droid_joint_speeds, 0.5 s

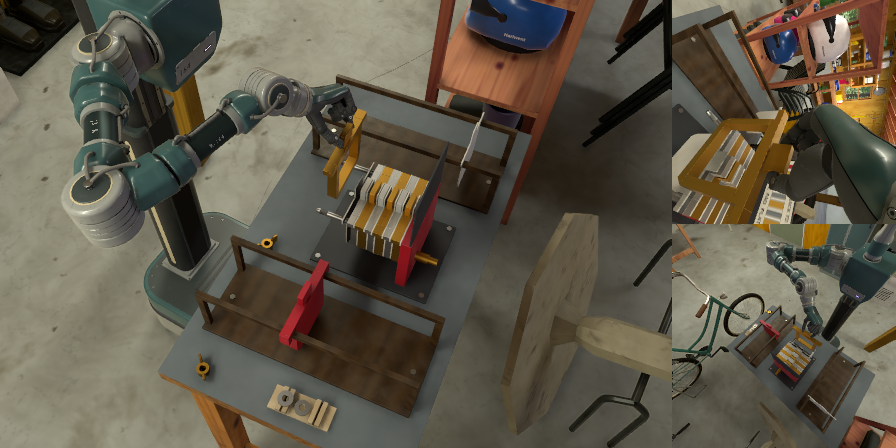R joints 95 51 -86 127 80 -46 -25, 467 11 1133, 56 10 -82, -12 99 3, 22, tips 15 21 124, 15 70 125, 7 45 63, -10 43 56, -22 42 51. Torso joints 752. Base. Camera 878 -735 2048, -28 49 -82, 86 50 0

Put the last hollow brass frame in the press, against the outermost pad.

[-0.04, -0.01, -0.02, 0.01, -0.07, 0.02, 0.03, 0.94, 0.000, 0.000, 0.000, 0.000, 0.000, 0.000, 0.000, 0.000, 0.000, 0.000, 0.000, 0.000, 0.000, 0.000, 0.000, 0.000, 0.000, 0.000, 0.000]
